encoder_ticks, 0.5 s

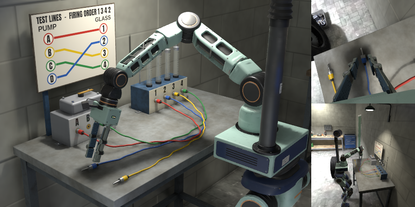R joints 6 60 66 102 -62 42 -1, 434 417 917, 5 37 -93, 99 -12 0, 34. Torso joints 372. Base. Camera -641 1307 1627, 62 -70 -35, -75 -66 0
2115,2727,2802,3205,1345,2523,2040,34,372,0,0,2048

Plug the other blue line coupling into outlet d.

2084,2745,2749,3204,1310,2477,2081,34,372,0,0,2048
